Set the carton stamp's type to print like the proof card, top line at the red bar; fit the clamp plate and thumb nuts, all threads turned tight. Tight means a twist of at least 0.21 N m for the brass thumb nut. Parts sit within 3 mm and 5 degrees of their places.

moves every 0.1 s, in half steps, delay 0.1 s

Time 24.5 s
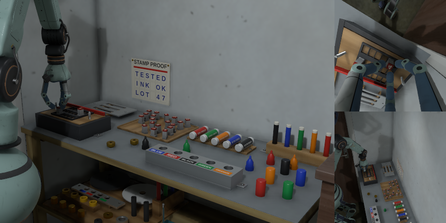C517 R404603613499600500422500563025t500479646i518511647m482510646e403475557

R535486495500524500500
R558494493500542500500
R582498488500562500500
R602500484500576500500
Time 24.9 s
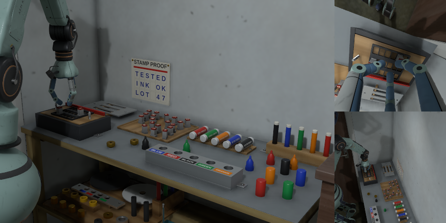C517 R413600612499600500439499579025t500479646i518511647m482510646e405474554

R620502483498588499500
R628502481499594497500
R635500480499600497500
R636500478499600497500
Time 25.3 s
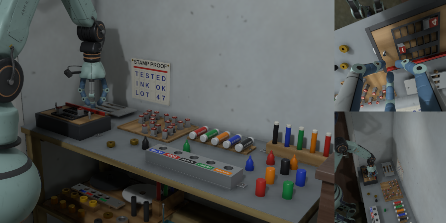C517 R439600608499600500501500600025t500479646i518511647m482510646e413475553

R635500480498600499500
R625502481499594497500
R610508484499582497500
R594520486499570497500
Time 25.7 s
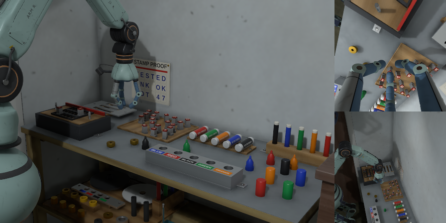C517 R467600604499600500568500574025t500479646i518511647m482510646e424480554

R569540490499552497500
R546554493499534497500
R523552497501518498500
R507536500
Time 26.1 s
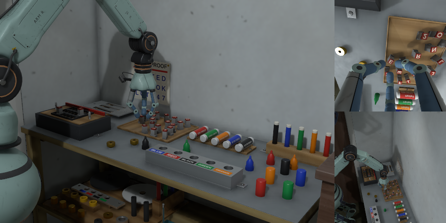C517 R481609601500600500589500546025t500479646i518511647m482510646e434488557

R500518500
hold
hold
R500510500
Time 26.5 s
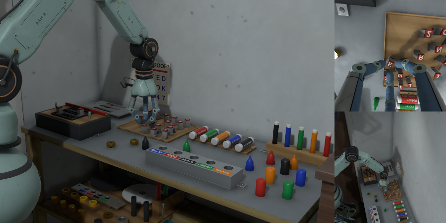C517 R481613602500600500589500545025t500479646i518511647m482510646e436490558

R500520500500498500500
R500524500
R500520500
R500512500
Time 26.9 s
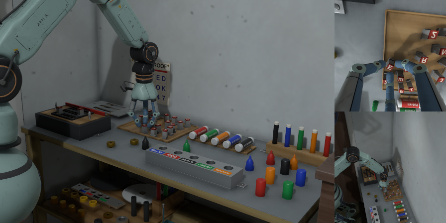C517 R481617602500600500589500546025t500479646i518511647m482510646e437492560

R500506500
hold
hold
Rt500504501i496497500m504498500
hold
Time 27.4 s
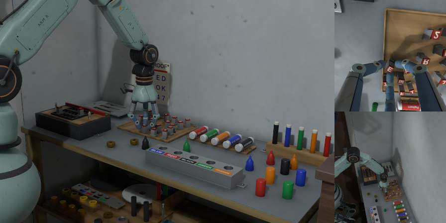C517 R481618602500600500589500546025t500479646i518511647m482510646e438493560

Rt500504500i496497500m504498500
Rt500506500i496497500m504498500
Ri499500500m501500500
Rt500501499i498499499m502499499
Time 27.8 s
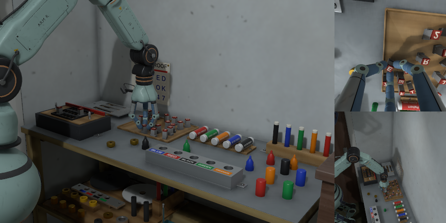C517 R481618602500600500589500546017t500484647i514508647m485508647e438493560

Rt500504497i492496496m507496496
Rt500507495i487492493m513492493
Rt500510495i485492492m515492492
hold
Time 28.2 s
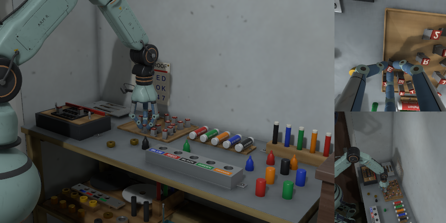C517 R481618602500600500589500546014t500486646i513507647m486508646e438493560

hold
R489472503500488500500
R477444507499476502500
R458424512500458500500
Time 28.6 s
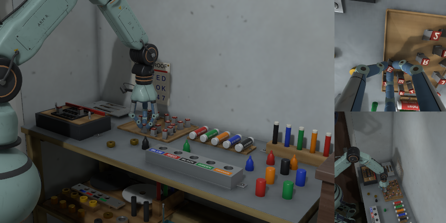C517 R481616602500600500587500549013t500486646i513507646m486507646e437491560

R440424518500440500500
R426448523501424503500
R414478528501410503500
R405496530501404503500
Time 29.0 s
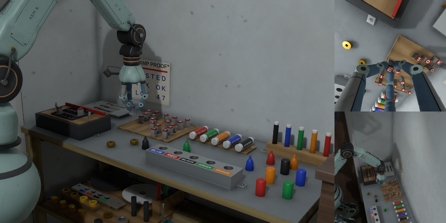C517 R468601606500600501559500581013t500486646i513507646m486507646e426482555

R402500532502398501500
R402502532503398502500
R404500529503400502500
R409500528503406502500
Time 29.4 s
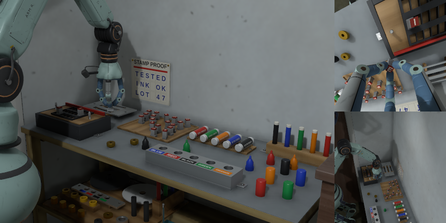C517 R447601612498600501488499599013t500486646i513507646m486507646e418479556

R420500525502418501500
R434500521502432501500
R450502517502448501500
R472506509502470501500t500508496i485494492m515494492
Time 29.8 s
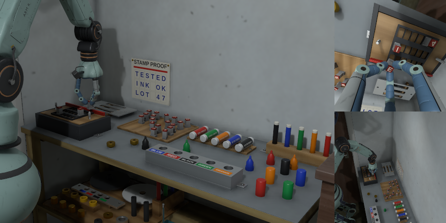C517 R430601618498600501432497573013t500486646i513507646m486507646e412478558

R486510503501486503500
R497512501
R500510500
R500504500
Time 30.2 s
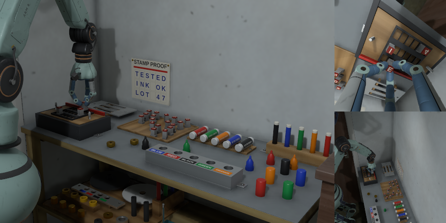C517 R426603619496600501422496562013t500486646i513507646m486507646e411479560

hold
hold
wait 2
R500502500
R502504501
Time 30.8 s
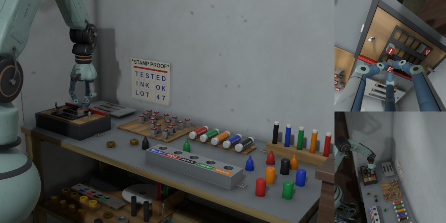C517 R426603619496600501422496563013t500486646i513507646m486507646e411479560

R502506501
R500506500
R498506499
R500506500
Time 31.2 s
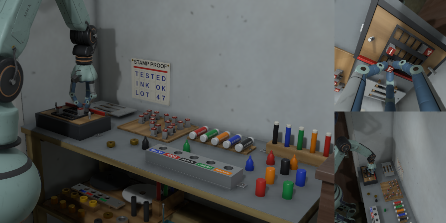C517 R426605619496600501422496563013t500486646i513507646m486507646e412479561

R500506500
R500506500
hold
Ri484494491m515495492
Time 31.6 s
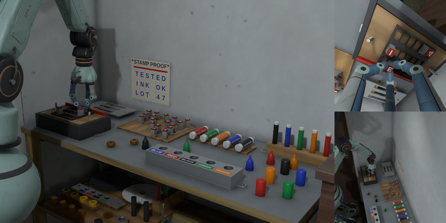C517 R426606619496600501422496563013t500486646i513507646m486507646e412480561

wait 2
Rt500504498i492497496m508497496
Rt500499500i500500501m500499500
Rt500498500i502501500m498501500
Rt500496500i503502500m497502500
Ri503502499m497502500
hold
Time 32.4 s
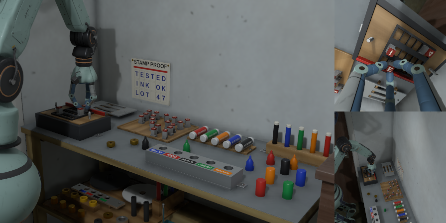C517 R426606619496600501422496563019t500483646i515508647m483509646e412480561

Rt500498500i502502500m499501500
Rt500498500
Rt500498501
Rt500498501
R500494500
R500486500
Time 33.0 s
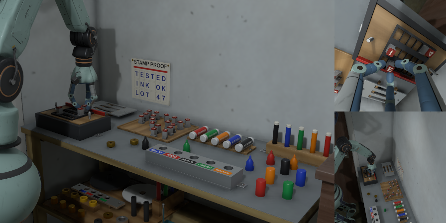C517 R426606619496600501422496563025t500479647i518510646m482510646e412480561

R502478501
R503474499
R516478493500498500500
R537488485500494500500
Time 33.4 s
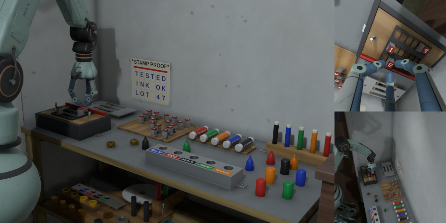C517 R426601619496600502422496562025t500479647i518510646m482510646e411478559

R561496476500490500500
R581500465498488499500
R600500457499484497500
R615500452499482497500
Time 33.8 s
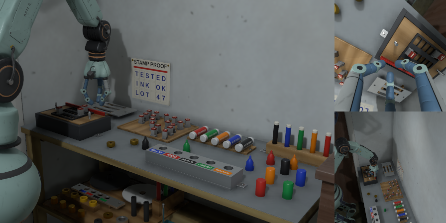C517 R441600613496600501417496556025t500479647i518510646m482510646e415478556

R623500450499482497500
R627502447499480497500
R628502446500480496500
R625500446499482495500
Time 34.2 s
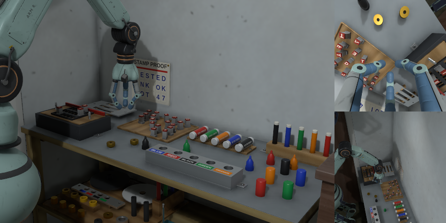C517 R468600602497600501410497543025t500479647i518510646m482510646e424480553

R615504452498482496500
R604508457499484497500
R586524465499488497500
R563546472499490497500
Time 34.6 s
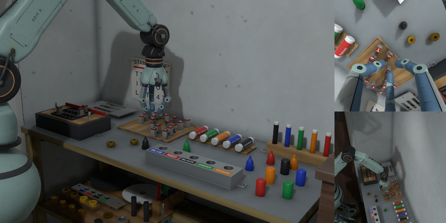C517 R492601591499600501405499532025t500479647i518510646m482510646e435485551

R538556483499494497500
R517548494
R504532498
hold
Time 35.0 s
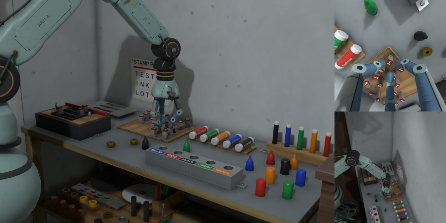C517 R499612588499600500404499528025t500479647i518510646m482510646e444492553

hold
R499500502
hold
R500500500500498500500
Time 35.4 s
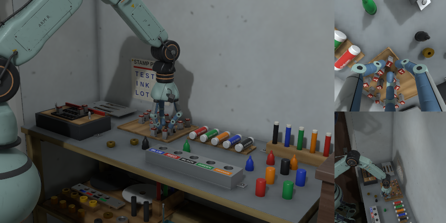C517 R499613588500600500404500529025t500479647i518510646m482510646e444493553

R502500501
R502510501
R503520502
R503522502
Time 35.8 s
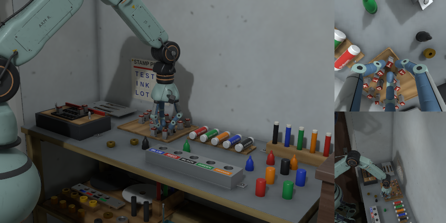C517 R499614588500600500404500528025t500479647i518510646m482510646e445494553

R502520501
R498514499
R498506499
hold
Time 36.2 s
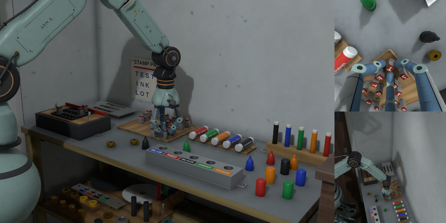C517 R500618589500600500404500528025t500479647i518510646m482510646e446496555

Rt500505500i496498500m504498500
hold
Rt500505500i496497500m504498500
Rt500505500i496497500m504498500
Rt500505500i500499500m500501500
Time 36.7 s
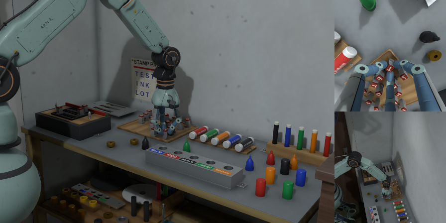C517 R500618589500600500404500528018t500484647i515509647m485508647e446496555

Rt500502498i496498498m504498498
Rt500506496i491495495m509495495
Rt500509495i486492492m514491492
Ri486493492m514492492
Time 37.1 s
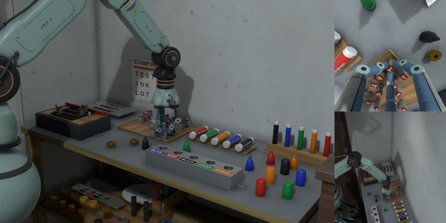C517 R500618589500600500404500528015t500486646i514508646m486508646e446496555

hold
hold
R487474502i486495493
R471446506500504500500
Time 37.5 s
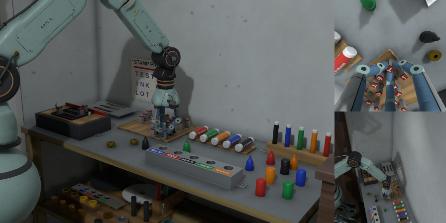C517 R500618589500600500404500528013t500487646i513507646m486507646e446496555

R446420512500506500500
R424410518500508500500
R403428522499512502500
R387454526501514503500
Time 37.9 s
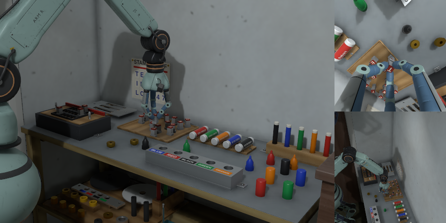C517 R489602591501600500405500532013t500487646i513507646m486507646e435485551

R376480529501514503500
R366494530501516503500
R359500530501516503500
R359502530501516503500
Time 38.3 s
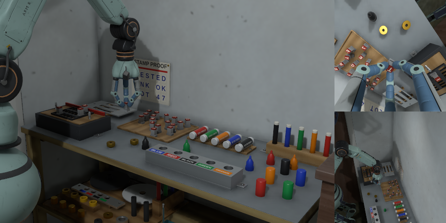C517 R462596597500600501409500542013t500487646i513507646m486507646e420476548

R362502529501516503500
R369500529501514503500
R381500527501514503500i486496493m515494492
R395502524501512503500
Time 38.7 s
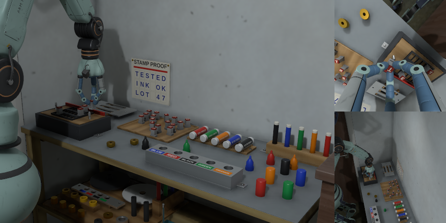C517 R432596603500600501415499552013t500487646i513507646m486507646e410472546

R414504519502510504500
R436508513502508504500
R460518509
R482530503
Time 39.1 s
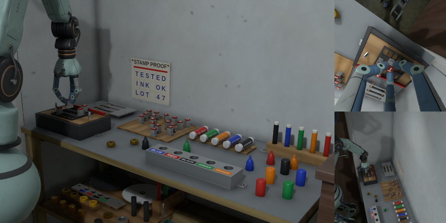C517 R414597607499600502419498559013t500487646i513508646m486508646e405471547

R495532501
R500524500500500500500
R500512500
hold
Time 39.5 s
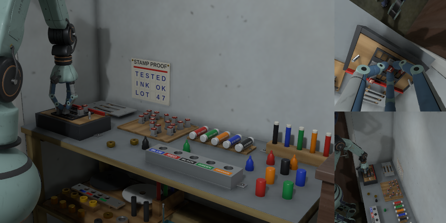C517 R411603608499600502419498559013t500487646i513508646m486508646e405473552

hold
hold
R500502500
hold
R500504500
